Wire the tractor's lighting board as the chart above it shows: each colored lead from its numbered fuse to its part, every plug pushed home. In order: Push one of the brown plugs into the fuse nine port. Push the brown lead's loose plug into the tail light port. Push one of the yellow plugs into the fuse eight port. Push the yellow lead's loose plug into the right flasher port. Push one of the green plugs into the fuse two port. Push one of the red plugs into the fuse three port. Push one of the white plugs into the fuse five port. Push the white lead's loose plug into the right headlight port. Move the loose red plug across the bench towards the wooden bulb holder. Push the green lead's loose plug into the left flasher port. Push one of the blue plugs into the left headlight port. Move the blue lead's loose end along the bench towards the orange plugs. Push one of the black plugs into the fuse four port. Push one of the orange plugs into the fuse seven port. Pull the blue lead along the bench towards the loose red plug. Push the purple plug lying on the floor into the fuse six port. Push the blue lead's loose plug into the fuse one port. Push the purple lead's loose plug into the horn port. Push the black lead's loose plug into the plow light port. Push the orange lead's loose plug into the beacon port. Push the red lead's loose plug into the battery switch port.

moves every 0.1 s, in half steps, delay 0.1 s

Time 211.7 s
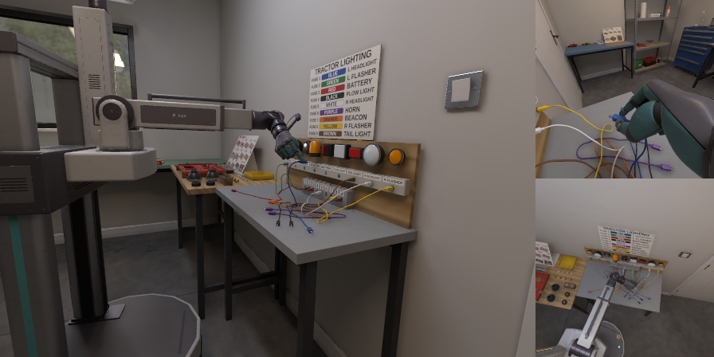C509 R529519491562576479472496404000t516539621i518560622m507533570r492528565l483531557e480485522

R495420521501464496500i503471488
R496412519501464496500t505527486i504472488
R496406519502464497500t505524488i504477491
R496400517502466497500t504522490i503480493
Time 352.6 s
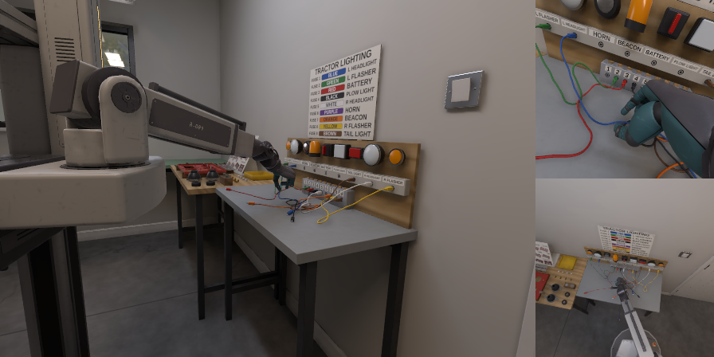C509 R518558534495592540592488538006t515530622i516565622m506537587r492531579l482532571e484511480

R516506487494476498500
R511506491494480498500
R507508493496484499500
R505508496497490501500
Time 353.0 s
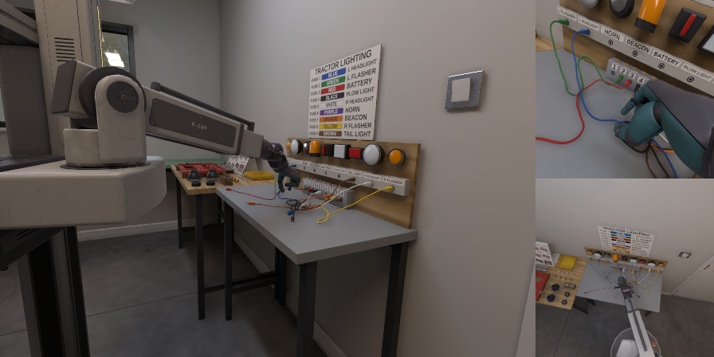C509 R520559532490593534584489553006t515530622i516565622m506537587r492531579l482532571e490511478

hold
hold
hold
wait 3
R504506508499498502500
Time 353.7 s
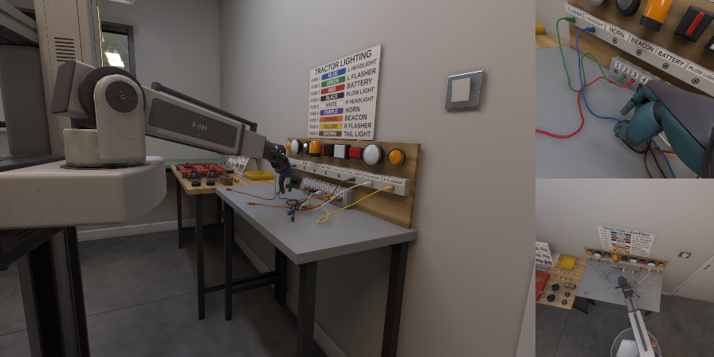C509 R520560532489594533582490556006t515530622i516565622m506537587r492531579l482532571e490512478

R504512515498496503500
R505516521498496503500
R504518519499496502500
R503524517499496502500
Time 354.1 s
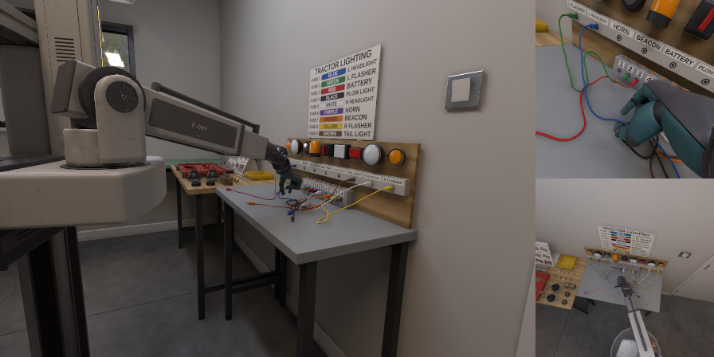C509 R521563536487594532581492558006t515530622i516565622m506537587r492531579l482532571e492513481

R503526514498498503500t500502500i499505501
R503528509t500505500i499502500
R502528504499498502500i500499500
R502518501t500504500i500496500
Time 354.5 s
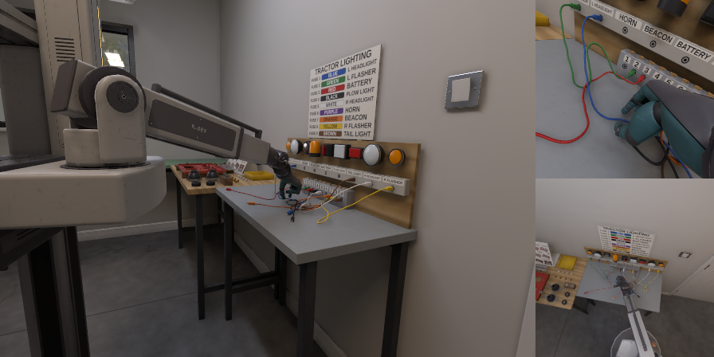C509 R521569538485594530580494559004t515533622i515568623m506537587r492531579l482532571e494517484

R503506499t500504500i500499500
Ri500498500
R503504499i500497499
Rt499503500i501495499
Rt499503500i500499500
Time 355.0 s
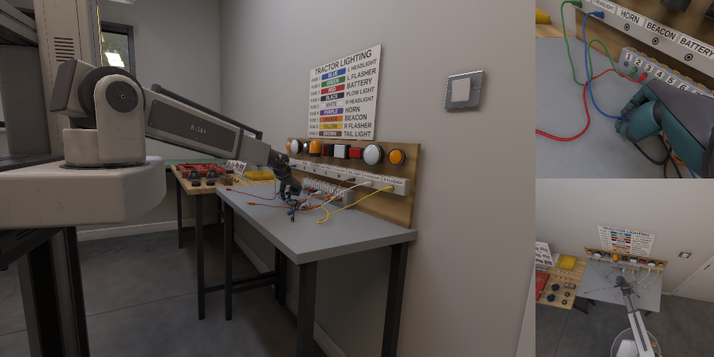C509 R521570538484594530580494560000t516537622i516562622m506537587r492531579l482532571e494519485

Rt499504500i500503501
Ri500502500
Rt499504500i500498500
Rt499504500i500499500
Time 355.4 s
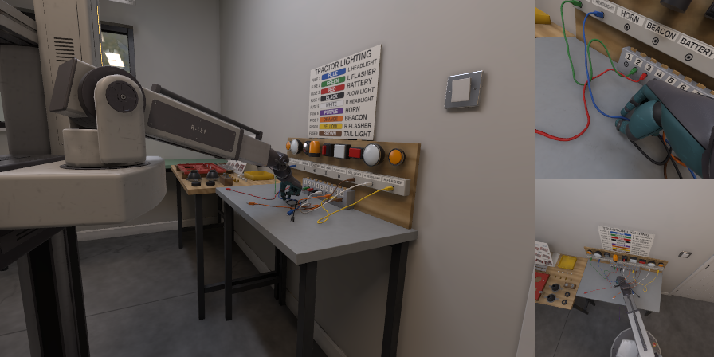C509 R521570538484594530580494560000t516540622i516563622m506537587r492531579l482532571e494519485

Rt499504500i500501500
Ri500499500
Ri500496499
hold
Ri500497499
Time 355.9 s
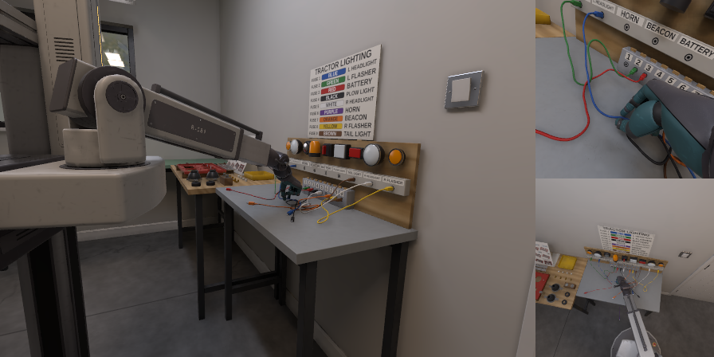C509 R521569538484594530580494560000t517541623i516560622m506537588r492531579l482532571e494519485

Rt498506499i499503501
Ri499505501
R503504499i499504501
R503502499t498506499i500499500
Ri501496500
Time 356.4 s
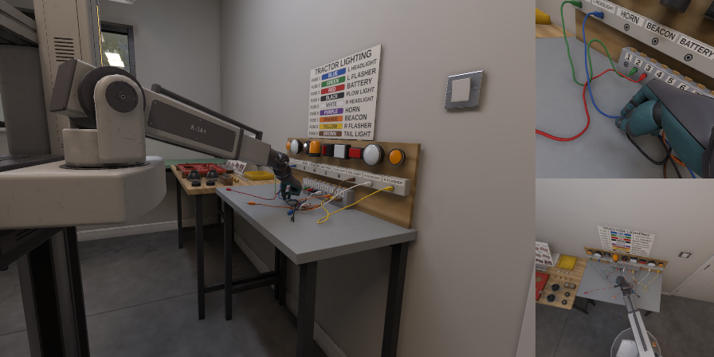C509 R521569538484594530580494560000t517542623i516564622m506538588r492531579l482532571e494519485

R503500499i501495499
Ri500495499
Ri500496499
R501498503i500498500
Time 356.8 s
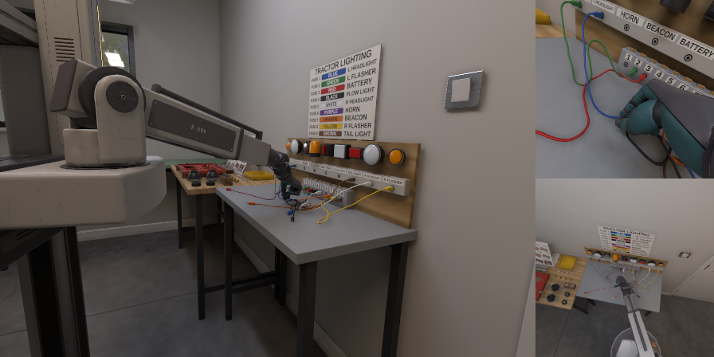C509 R521569538484594530580494560000t517542624i516559622m506538588r492531579l482532571e494519485

R495494507i500497499
R491488513
R485484519
R480484525t498504498i499505501
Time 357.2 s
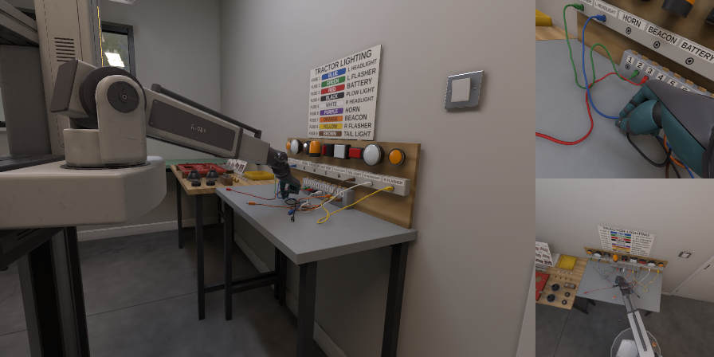C509 R519567541484594530580494560000t516542624i516558621m506538588r492531579l482532571e493517487

R476486527i499506501
R472486534i499504501
R467486540t499502498
R465488544
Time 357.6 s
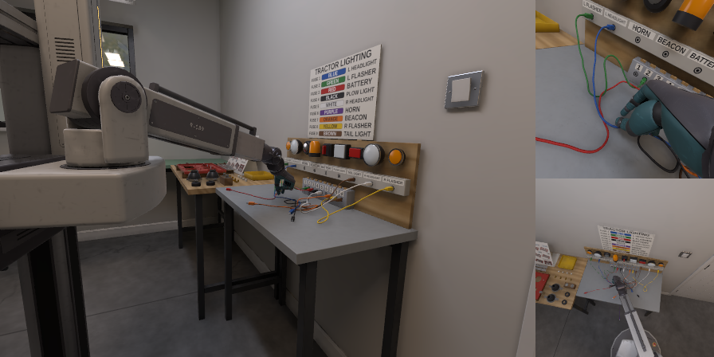C509 R513565547484594530580494560000t517543623i516563622m506538588r492531579l482532571e489515491

R462490544t498501499i500498500
R459492545t499500499i501496499
R461494546i501495499
R462496544502500501500
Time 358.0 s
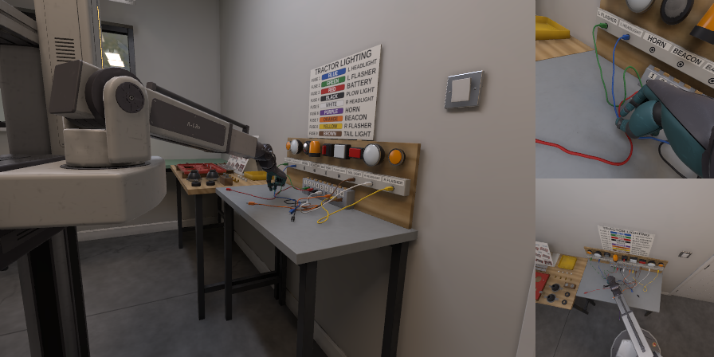C509 R505563557485594530580494560000t516542622i516560622m506537587r492531579l482532571e482513500

R464496541t498499500i499504501
R475498529
R488498514i500502500
Rt499500500i501496499
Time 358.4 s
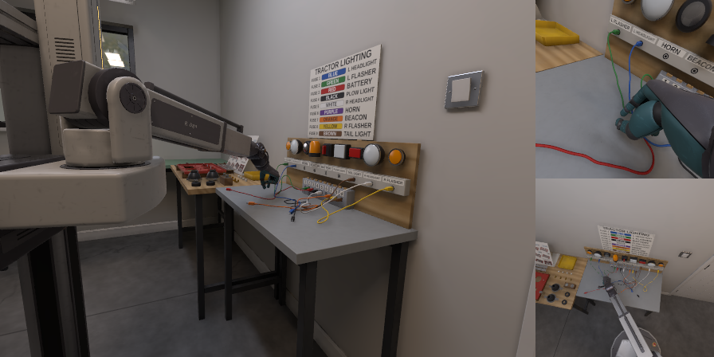C509 R498562565484594530580494560000t516540622i516562622m506537587r492531579l482532571e476513508

Ri500499500
Ri499504501
Ri499504501
Ri500499500
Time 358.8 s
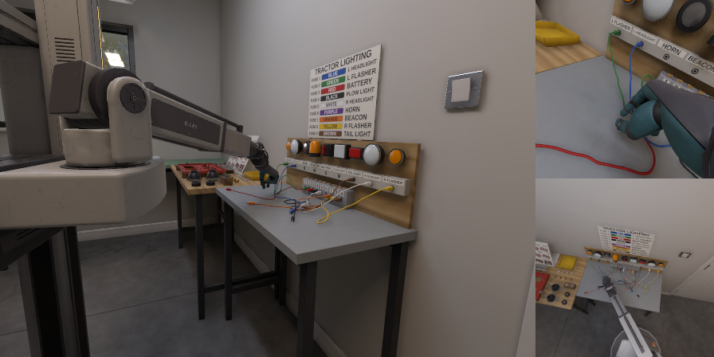C509 R498562565484594530580494560000t516540622i516563622m506537587r492531579l482532571e476513508

Ri501496499
Ri501495499
hold
Ri499504501
hold
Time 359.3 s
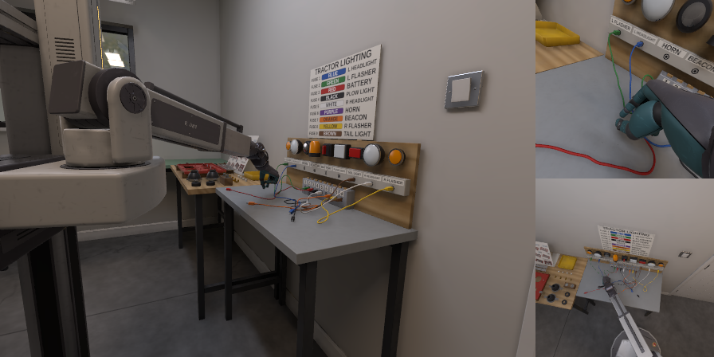C509 R498562565484594530580494560000t516540622i517559621m506537587r492531579l482532571e476513508

Ri499503501
Ri500497500
Ri501496499
Ri501495499
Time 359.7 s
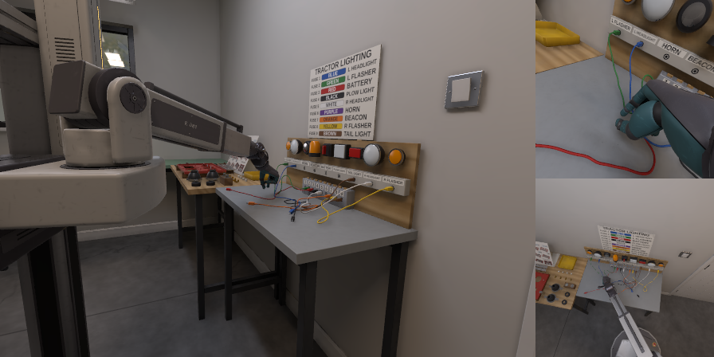C509 R498562565484594530580494560000t516540622i516561622m506537587r492531579l482532571e476513508

R506496495t499495500i500501500
R516488480t499491500i499505501
R530480460500498500500t499490500i498508502
R547478435500496500500t500493500i499506501
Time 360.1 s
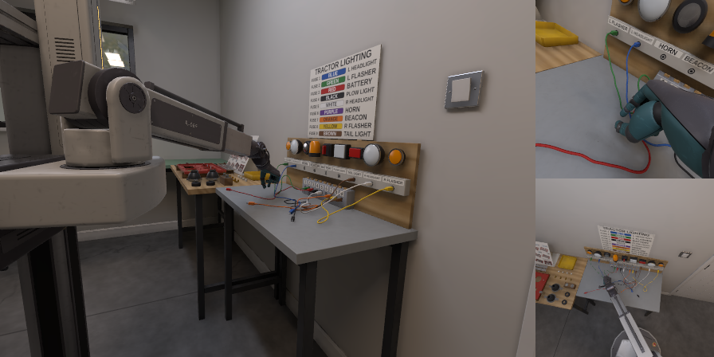C509 R501560560484594530580494560003t515533622i516563622m506537587r492531579l482532571e478511504

R559484419500496500500
R564488411500496500500
R562492414
R553498427500498500500
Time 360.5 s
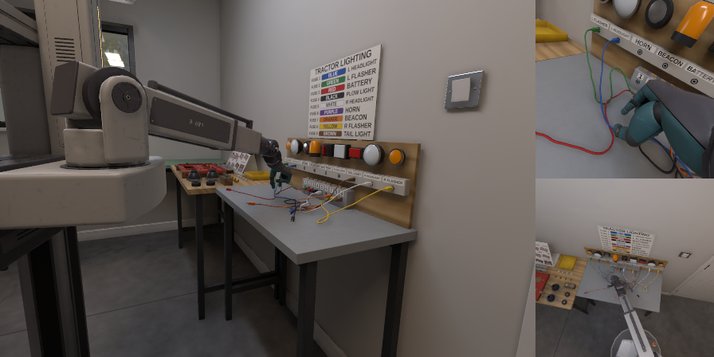C509 R512557545484594530578494562007t515529622i515566623m506537587r492531579l482532571e486509492

R542504444500498500500
R529508462
R519510477500498500500
hold
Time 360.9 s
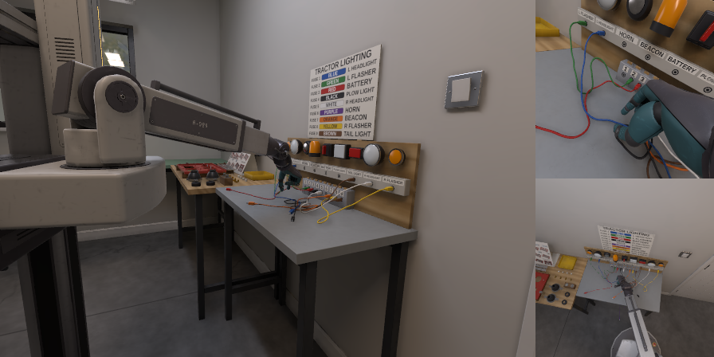C509 R520559535483594530577494564007t515529622i515566623m506537587r492531579l482532571e494510480

hold
hold
R500506507
R500514514
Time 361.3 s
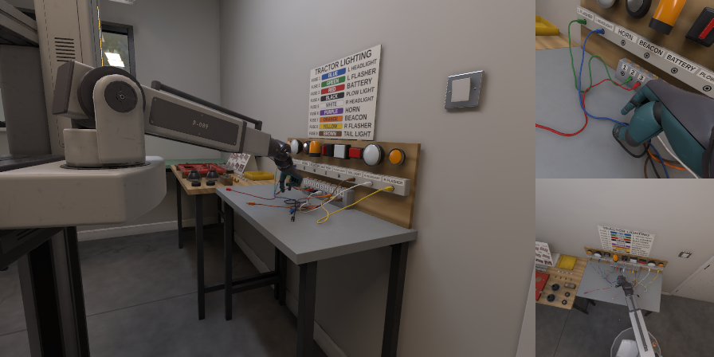C509 R520559534483594530577494564007t515529622i515566623m506537587r492531579l482532571e495510480

R499520519
R499522519498500499500
R499526516
R499530512t500503500i500498500
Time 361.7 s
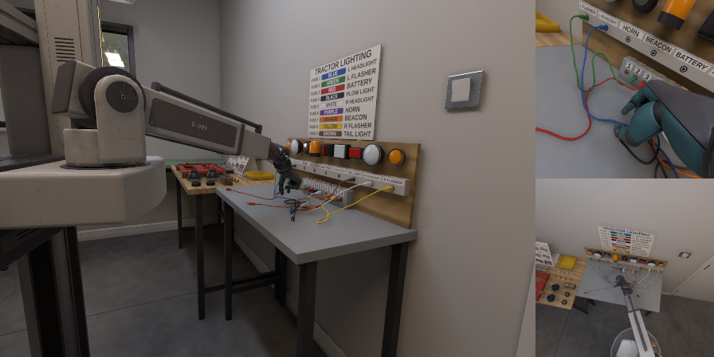C509 R520563539483594529577494564007t515529622i515566623m506537587r492531579l482532571e494513484

R502530508t500507500i501495499
R502526504i501495499
R500516500t500505500i500498500
R501506498t500504500i500502501
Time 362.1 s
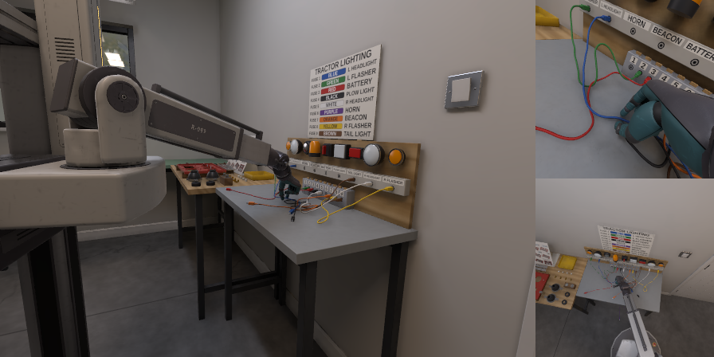C509 R519569540483594529577494564000t515536622i516562622m506537587r492531579l482532571e494519486

Rt500504500
Rt499504500i500499500
Rt499505499i500496499
Rt499505500i500495499
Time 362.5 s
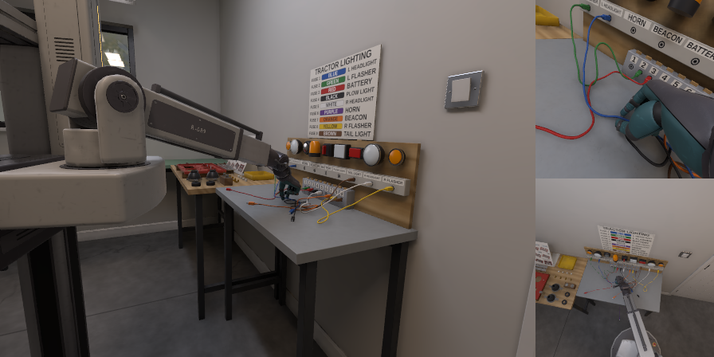C509 R519569540483594529577494564000t516539622i516562622m506537587r492531579l482532571e494519486

hold
Rt499504500i500503501
Rt499505499i500501500
R503500499t499506499i501498499
Ri500497500m500499499
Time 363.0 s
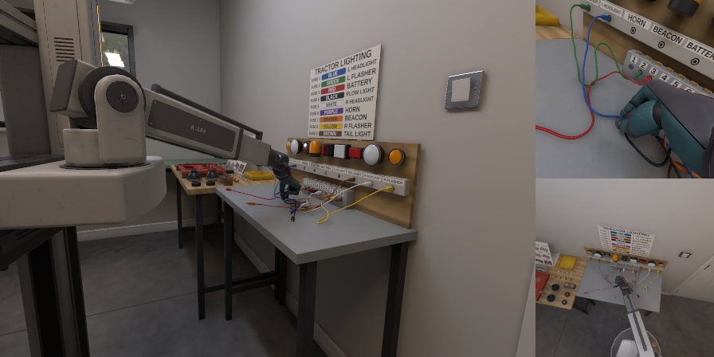C509 R519569540483594529577494564000t516541623i516561622m506538588r492531579l482532571e494519486

Rt499506499i499504501
hold
Ri500501500
Ri501496499
